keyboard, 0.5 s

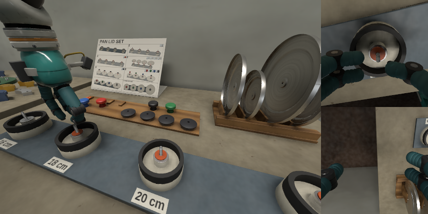R 463 -104 -32, -1 100 0, -95 -1 30, 80, tips 0 -49 145, 12 48 147, -12 48 147. L -206 157 223, 0 100 1, 84 0 -55, 23, tips 0 21 129, 12 -20 131, -12 -20 131. Base. Head 18 29. Camera 235, 0 48 88, 100 0 0

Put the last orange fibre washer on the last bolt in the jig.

L> a41 r8 w85 q5
